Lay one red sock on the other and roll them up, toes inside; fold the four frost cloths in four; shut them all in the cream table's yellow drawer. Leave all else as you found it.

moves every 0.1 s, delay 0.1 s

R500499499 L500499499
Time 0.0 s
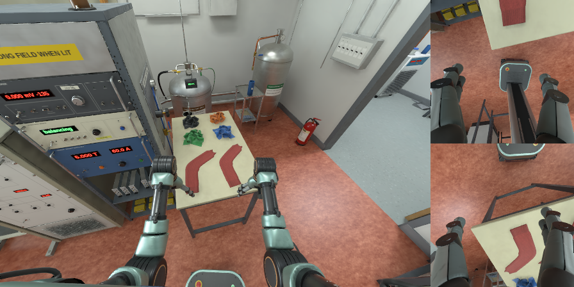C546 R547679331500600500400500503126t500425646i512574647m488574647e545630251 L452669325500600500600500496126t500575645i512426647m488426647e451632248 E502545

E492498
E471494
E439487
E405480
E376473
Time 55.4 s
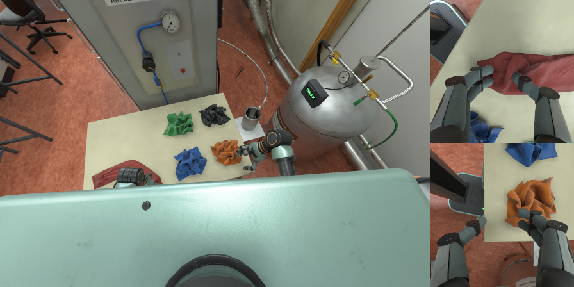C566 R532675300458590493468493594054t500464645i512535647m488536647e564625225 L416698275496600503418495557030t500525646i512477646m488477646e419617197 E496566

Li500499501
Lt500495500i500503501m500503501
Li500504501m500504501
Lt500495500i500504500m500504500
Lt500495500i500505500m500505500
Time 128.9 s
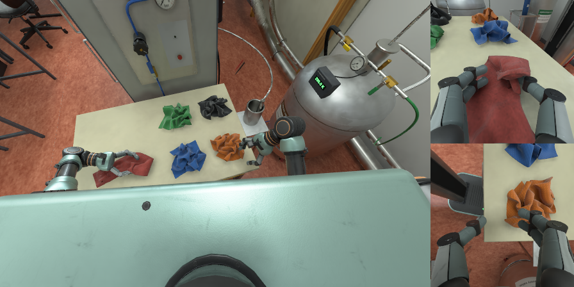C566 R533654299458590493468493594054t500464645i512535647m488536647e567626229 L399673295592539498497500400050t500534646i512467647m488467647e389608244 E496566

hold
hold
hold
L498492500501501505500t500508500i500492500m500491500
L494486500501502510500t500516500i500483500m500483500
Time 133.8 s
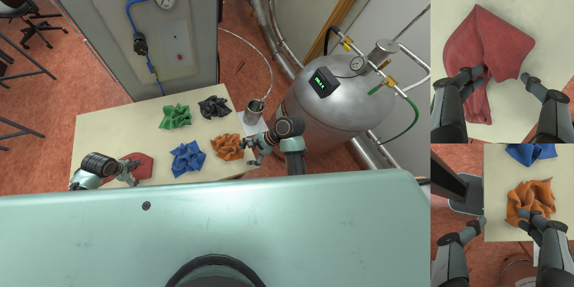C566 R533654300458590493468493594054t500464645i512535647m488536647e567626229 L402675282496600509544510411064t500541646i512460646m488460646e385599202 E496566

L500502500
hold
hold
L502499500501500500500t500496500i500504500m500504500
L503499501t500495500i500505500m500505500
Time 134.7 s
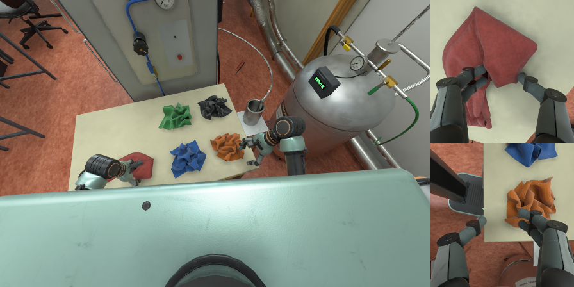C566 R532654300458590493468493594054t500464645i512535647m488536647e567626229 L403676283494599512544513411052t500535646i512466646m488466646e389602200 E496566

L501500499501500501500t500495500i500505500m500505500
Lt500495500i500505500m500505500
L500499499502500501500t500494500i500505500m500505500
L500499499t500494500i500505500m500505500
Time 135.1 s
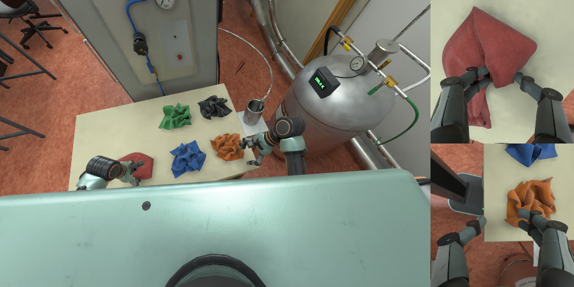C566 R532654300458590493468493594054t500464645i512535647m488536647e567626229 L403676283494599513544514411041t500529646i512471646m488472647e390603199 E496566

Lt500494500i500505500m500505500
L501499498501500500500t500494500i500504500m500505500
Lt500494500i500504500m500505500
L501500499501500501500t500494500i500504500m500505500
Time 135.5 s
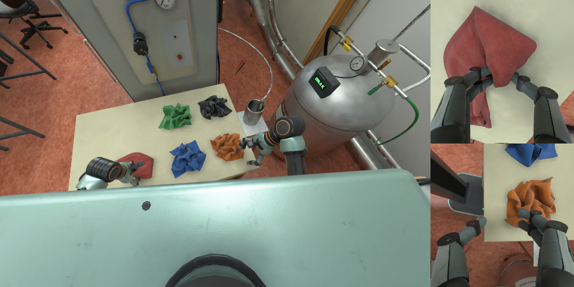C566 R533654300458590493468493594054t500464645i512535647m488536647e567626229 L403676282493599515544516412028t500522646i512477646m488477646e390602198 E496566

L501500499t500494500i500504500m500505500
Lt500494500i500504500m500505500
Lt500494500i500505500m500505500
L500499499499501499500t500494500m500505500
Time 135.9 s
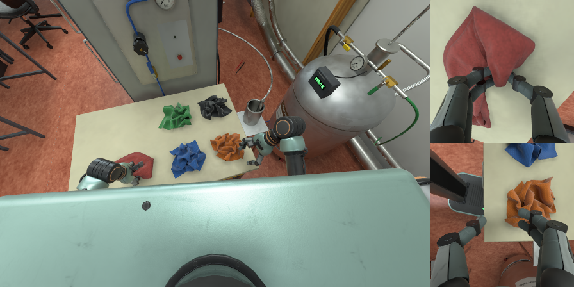C566 R532654300458590493468493594054t500464645i512535647m488536647e567626229 L403676282492599515544517412015t500514646i512481646m488483647e391602198 E496566

L500500499t500494500i500505500m500505500
L500500500499500499500t500494500i500505500m500505500
Lt500494500i500505500m500505500
L501499499499500500500t500494500i500505500m500505500
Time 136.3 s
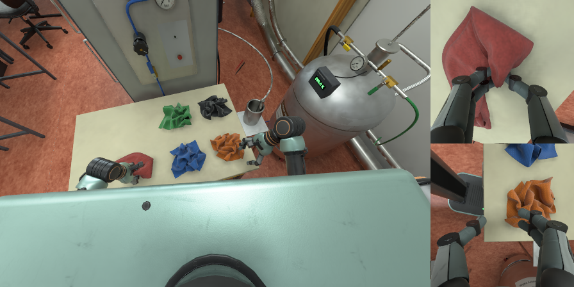C566 R533654300458590493468493594054t500464645i512535647m488536647e567626229 L403677282494599514544515411004t500508646i512486647m488488647e390602198 E496566

L501500499499500500500t500493499i500506500m500506500
Lt500497498i500507499m500507499
Lt500498498i500508499m500509499
L500499499t500491496i500507497m500508497
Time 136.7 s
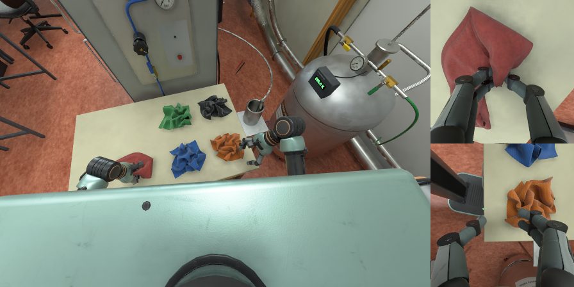C566 R532654300458590493468493594054t500464645i512535647m488536647e567626229 L403677282494599513544514411002t500508647i512488648m488489648e390602199 E496566

Lt500480491i500512494m500513493
Lt500472485i500518491m500519490
Lt500471483i500520490m500522489
Lm500522489
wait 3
L501494500499502500500
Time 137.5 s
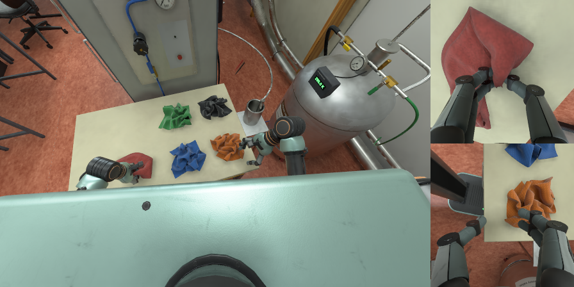C566 R533654300458590493468493594054t500464645i512535647m488536647e567626229 L403677282494599513544514411000t500506647i512488647m488490648e390602199 E496566

L503489501497505499500
L504485503496507498500
L505483504495509498500
L506483505495511500500
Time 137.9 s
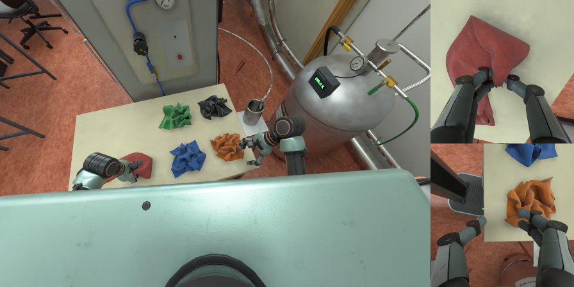C566 R533654300458590493468493594054t500464645i512535647m488536647e567626229 L404673283496599509538510408000t500506647i512488647m488490648e388601201 E496566

L508486506495513502500
L509489506496514505500
L509489507497516507500
L509490508498517508500
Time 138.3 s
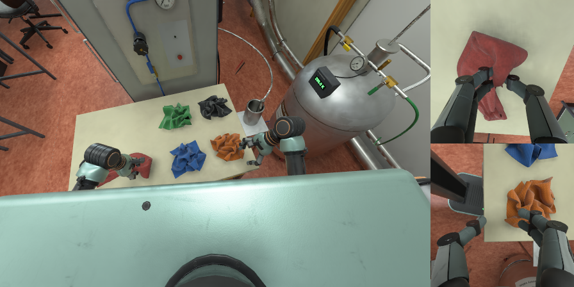C566 R533654300458590493468493594054t500464645i512535647m488536647e567626229 L407667285493600504520505402000t500506646i512489647m488490648e392607205 E496566

L510491509497517508500
L511493508497517508500
L512495507498516508500
L513499504499514509500
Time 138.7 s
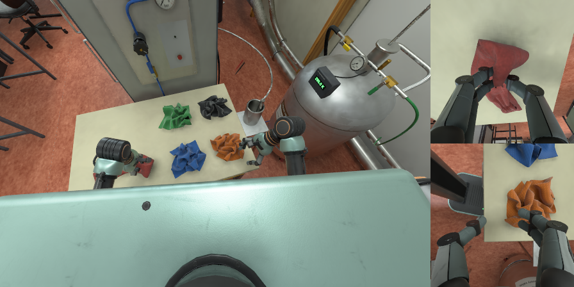C566 R532654300458590493468493594054t500464645i512535647m488536647e567626229 L411664289484599503495502400000t500505646i512489647m488490648e409618209 E496566

L515502502500513509500
L517507499501512509500
L517511498502511509500
L513513497501508507500
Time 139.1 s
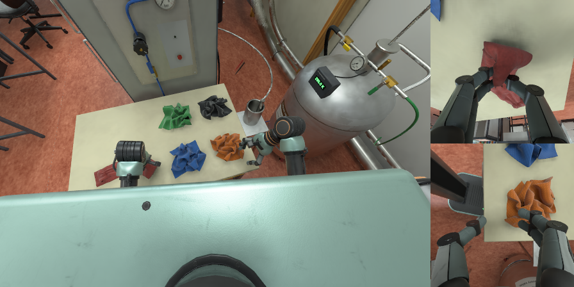C566 R532654300458590493468493594054t500464645i512535647m488536647e567626229 L417666290473596507477501403000t500505646i512489647m488490648e433624208 E496566

L509514498501506504500
L505512498
L502510499500501500500
hold
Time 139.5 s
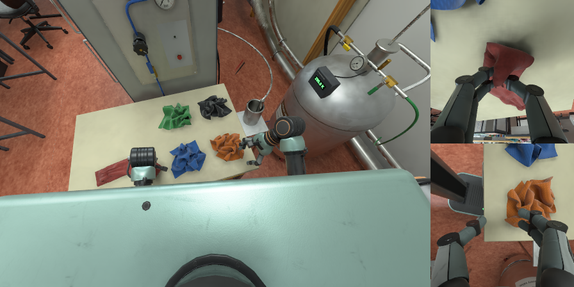C566 R532654300458590493468493594054t500464645i512535647m488536647e567626229 L420672290469594510470500405000t500505646i512489647m488490647e447622205 E496566

L500502500
hold
hold
L500499499
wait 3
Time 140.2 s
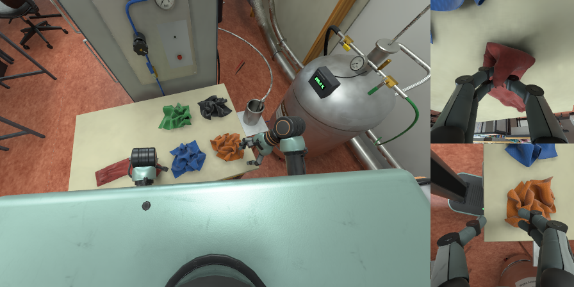C566 R532654300458590493468493594054t500464645i512535647m488536647e567626229 L420673290469594510470500405000t500505646i512489647m488490647e447622205 E496566

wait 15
L499500499499502497500
L499500498498504494500
L498500497497506491500
L498501497496508490500
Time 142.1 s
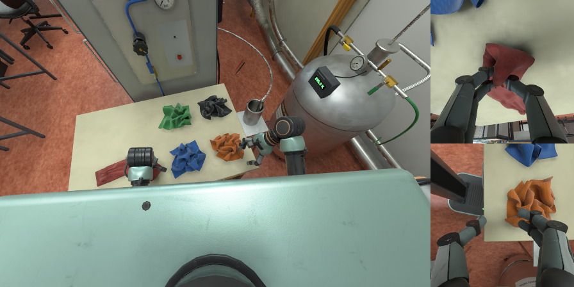C566 R532654300458590493468493594054t500464645i512535647m488536647e567626229 L420673289474596509467500406000t500505646i512489647m488490647e443623205 E496566

L498501497495509489500
L499501497495508489500
L499500497496506491500
L499500497498504494500
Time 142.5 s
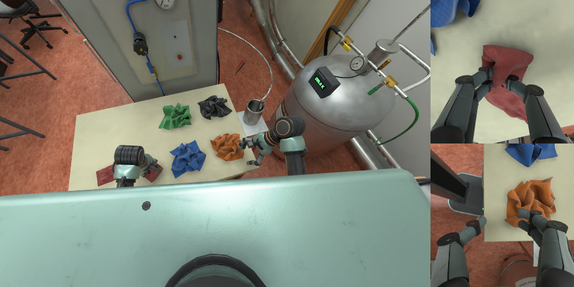C566 R532654300458590493468493594054t500464645i512535647m488536647e567626229 L420674288489599505456500410000t500505646i512489647m488491647e427622206 E496566

L500499498499502496500
hold
hold
hold
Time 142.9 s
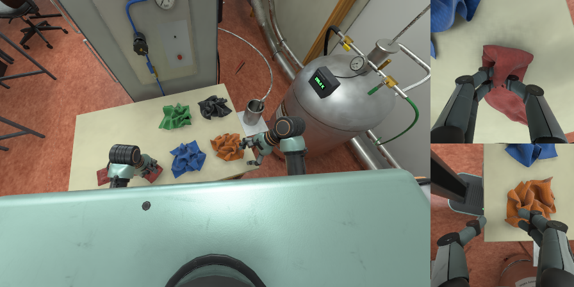C566 R532654300458590493468493594054t500464645i512535647m488536647e567626229 L420674288494600504454500411000t500505646i512489647m488491647e420621206 E496566

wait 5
Lt500477486i500518492m500519491
Lt500499498i500499500m500499499
Lt500529504i500469503m500474503
Lt500552501i500458502m500456501
Lt500549499i500455498m500458500
Lt500532496i500473496m500471497
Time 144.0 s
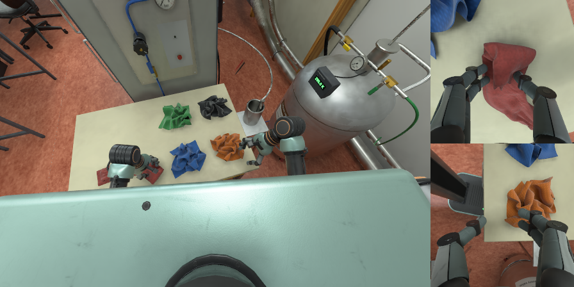C566 R532654300458590493468493594054t500464645i512535647m488536647e567626229 L420673288494600504454500411062t500539650i512459650m488462650e420621206 E496566

Lt500514497i500487497m500485497
Li500496499
hold
hold
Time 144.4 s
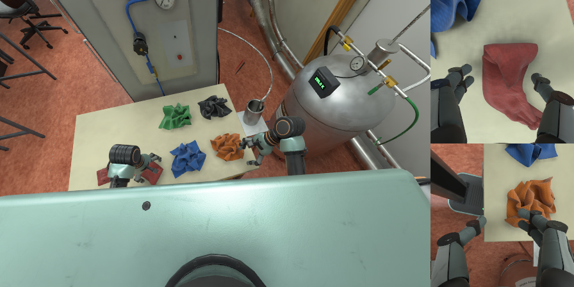C566 R532654300458590493468493594054t500464645i512535647m488536647e567626229 L420673288494600504454500411103t500561646i512440647m488441647e420621206 E496566

hold
hold
hold
hold
hold
hold
hold
L500500500
hold
hold
hold
hold
hold
hold
hold
hold
hold
hold
L500500499
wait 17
L501500499
hold
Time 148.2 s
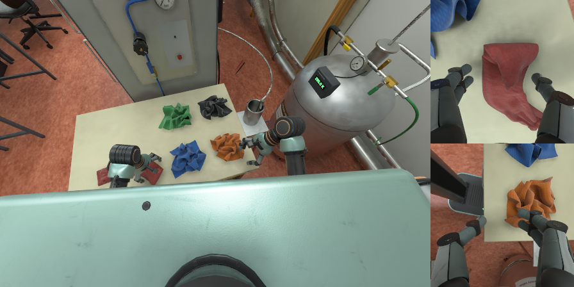C566 R532654300458590493468493594054t500464645i512535647m488536647e567626229 L420674288494600504454500411104t500561646i512440647m488440647e420621206 E496566

hold
hold
L502499496501500502500
L505500492502499503500
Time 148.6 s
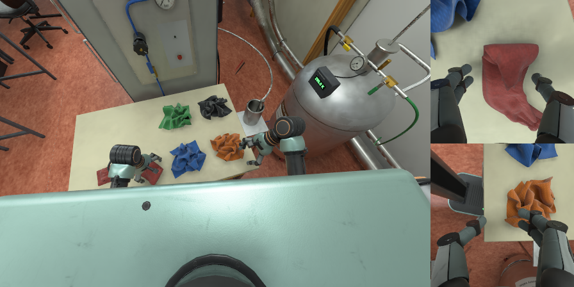C566 R532654300458590493468493594054t500464645i512535647m488536647e567626229 L420674288494600504454500411104t500561646i512440647m488440647e420621206 E496566

L508500489502498504500
L510501488503498506500
L512503489503498507500
L512504490503499507500
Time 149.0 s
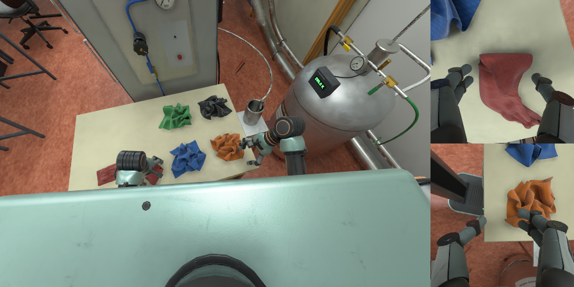C566 R532654300458590493468493594054t500464645i512535647m488536647e567626229 L423675284487599507456501410104t500561646i512440647m488440647e430621201 E496566

L509504493503499507500
L506503495503500506500
L503502498
hold
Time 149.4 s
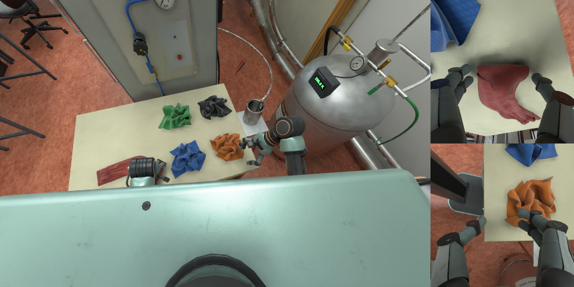C566 R532654300458590493468493594054t500464645i512535647m488536647e567626229 L426676282478597511457500410104t500561646i512440647m488440647e447619197 E496566

hold
hold
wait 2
Lt500490500i500508500m500507500
Lt500487500i500512500m500511500
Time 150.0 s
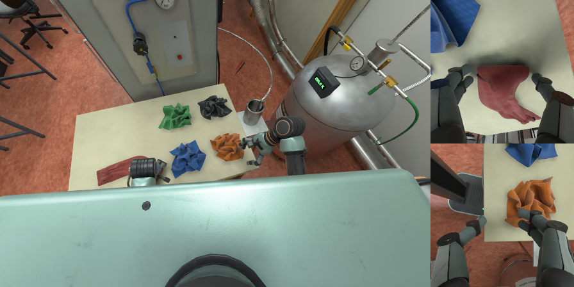C566 R532654300458590493468493594054t500464645i512535647m488536647e567626229 L426677282478597511456500410104t500561646i512440647m488440647e448619196 E496566

Li500512500m500511500
Lt500494500i500512500m500511500
Li500512500m500511500
Lt500496500i500512500m500511500
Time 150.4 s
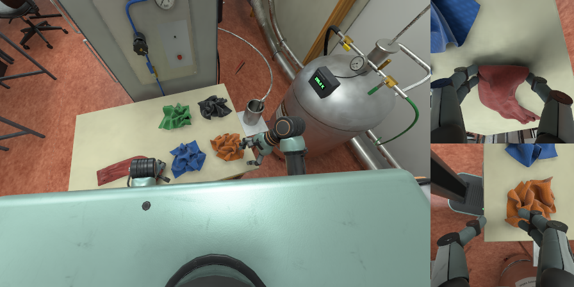C566 R532654300458590493468493594054t500464645i512535647m488536647e567626229 L427677282478597511456500410079t500549646i512453647m488452647e448619196 E496566

Lt500494500i500512500m500512500
Lt500492500i500510500m500512500
Lt500491500i500505500m500505500
Lt500489500i500504500m500505500
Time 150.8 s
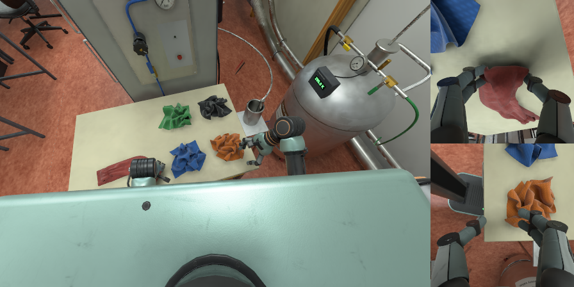C566 R532654300458590493468493594054t500464645i512535647m488536647e567626229 L426677282478597511456500410060t500543646i512467647m488466647e448619196 E496566

Lt500500499i500502500m500502500
Lt500491498i500510498m500511498
Lt500482495i500518496m500518496
Lt500476493i500520494m500520494
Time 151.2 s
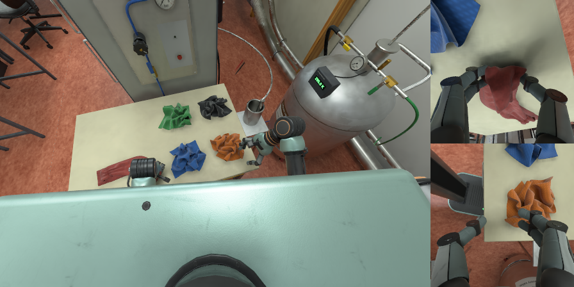C566 R532654300458590493468493594054t500464645i512535647m488536647e567626229 L426677282478597511456500410048t500536645i512471647m488471647e448619196 E496566

Lt500484496i500515497m500514497
Lt500495500i500507500m500507500
Lt500502503i500502502m500502502
Lt500503503i500500502m500500502
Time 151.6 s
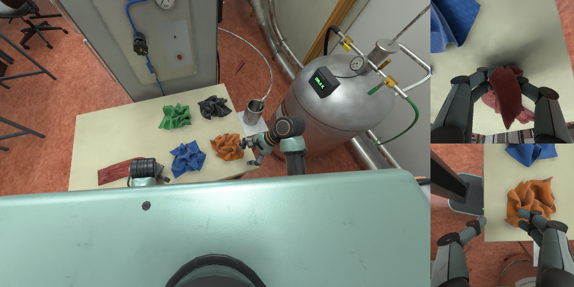C566 R532654300458590493468493594054t500464645i512535647m488536647e567626229 L426677282478597511456500410010t500516641i512489643m488489643e448619196 E496566

Lt500502502
Lt500502501i500500501
Lm500500501
Lt500502501i500500501m500499501
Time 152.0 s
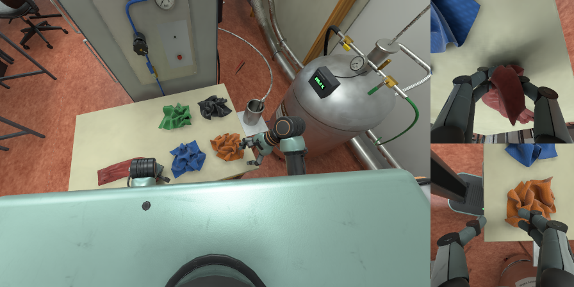C566 R532654300458590493468493594054t500464645i512535647m488536647e567626229 L426677282478597511456500410014t500520644i512488645m488489645e448619196 E496566

hold
hold
hold
hold
hold
hold
hold
hold
Lt500501500
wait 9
Lt500502501i500496501m500495502
Lt500514502i500481503m500480503
Lt500527501i500465501m500465501
L499499500500500499500t500528499i500469500m500469500
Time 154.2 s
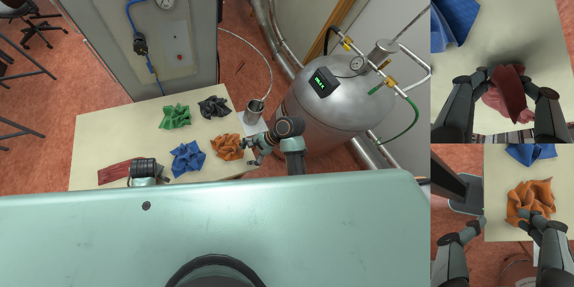C566 R532654300458590493468493594054t500464645i512535647m488536647e567626229 L426677282478597511456500410028t500527646i512483648m488482648e448619196 E496566

Li500473498m500475498
L499500500499500499500i500480497
Li500490499
Li500497499
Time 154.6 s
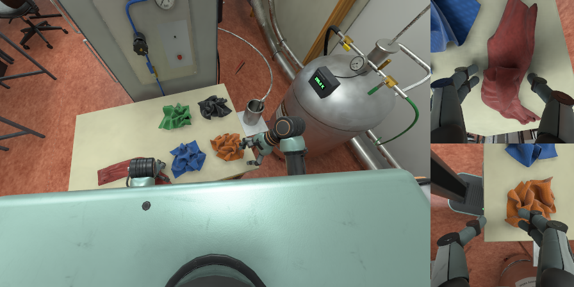C566 R532654300458590493468493594054t500464645i512535647m488536647e567626229 L426676282479597510456501410088t500554645i512449647m488449647e447619197 E496566

L500499499500500499500i500501500
hold
hold
hold
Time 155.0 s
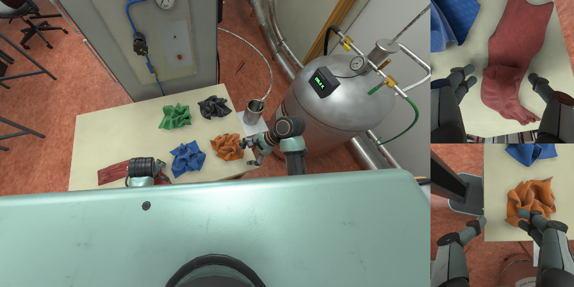C566 R532654300458590493468493594054t500464645i512535647m488536647e567626229 L426676282480598510456500410092t500555645i512445646m488447647e445619197 E496566

L500499500500500499500
hold
L499499500499500499500
hold
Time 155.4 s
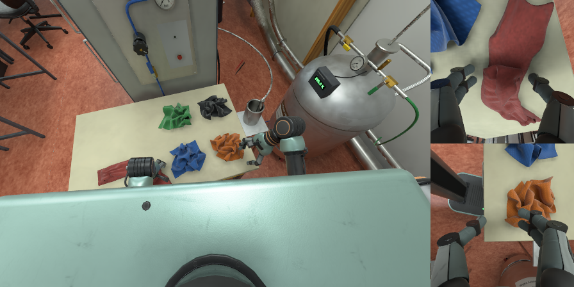C566 R532654300458590493468493594054t500464645i512535647m488536647e567626229 L426676282481598510457501410092t500555645i512445646m488447647e445619197 E496566

hold
L500500499500500499500
hold
L500499499
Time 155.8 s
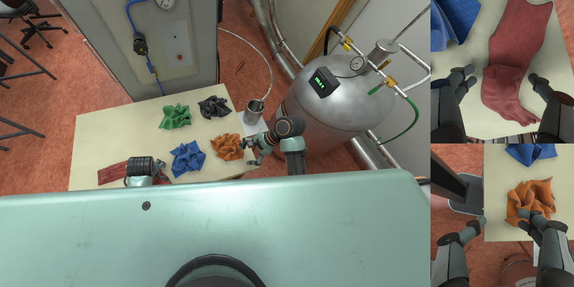C566 R532654300458590493468493594054t500464645i512535647m488536647e567626229 L426676282482598509456500410092t500555645i512445646m488447647e443620197 E496566

hold
L500499500500500499500
hold
L500499500499500499500
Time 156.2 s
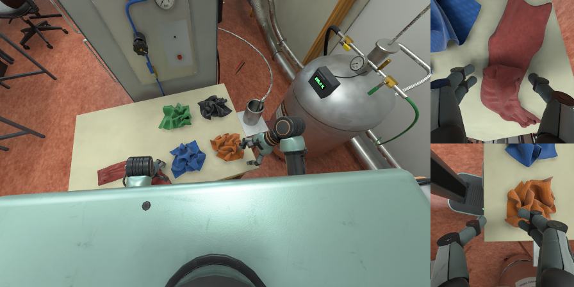C566 R532654300458590493468493594054t500464645i512535647m488536647e567626229 L426676282483598509456501410092t500555645i512445646m488447647e442620197 E496566

hold
hold
hold
L497484500499500497500t500498500i500502500m500501500
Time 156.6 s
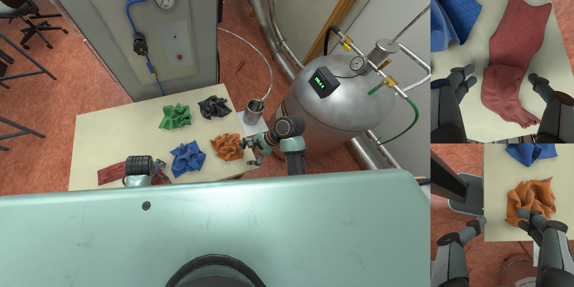C566 R532654300458590493468493594054t500464645i512535647m488536647e567626229 L426676282484598508456500410092t500555645i512445646m488447647e442620198 E496566

L495470501498500494500t500489501i500508501m500508501
L494467503497503493500t500497500i500502500m500502500
L494476502496507493500t500489500i500509500m500508500
L496485502497512496500t500503500i500500499m500499500
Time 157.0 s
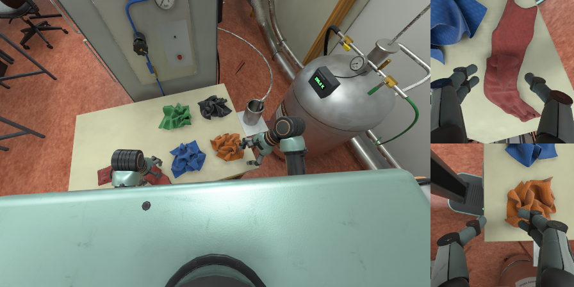C566 R532654300458590493468493594054t500464645i512535647m488536647e567626229 L425666283491599505454501411082t500549646i512450647m488451647e430621200 E496566

L497493501498516498500t500498500i500505500m500504500
L499496500499518499500t500505500i500497500m500497500
L499497500499519500500i500498500
L499498500499519500500
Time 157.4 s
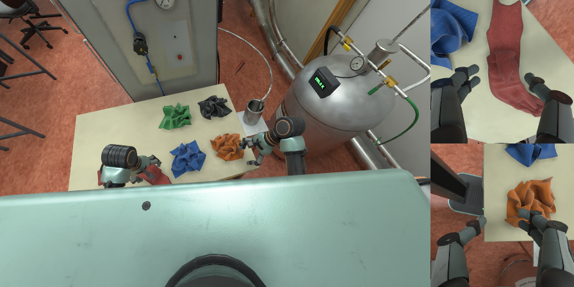C566 R532654300458590493468493594054t500464645i512535647m488536647e567626229 L423663283495600504435500424080t500549646i512452647m488452647e419620203 E496566

L498498500499519500500
L498498500499519500500
L499498500499518500500
L499498500499518500500
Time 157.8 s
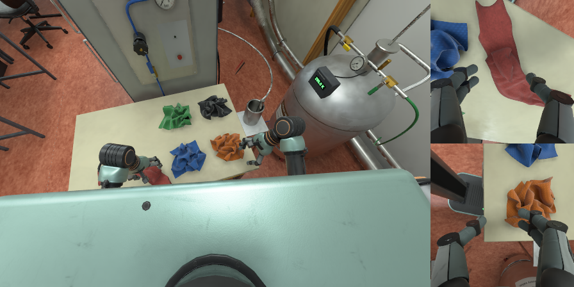C566 R532654300458590493468493594054t500464645i512535647m488536647e567626229 L423663283496600504417499444083t500551646i512451646m488450647e417619203 E496566

L499498500499518500500
L500498500499518500500
L499498500499518500500
L499498500500518499500
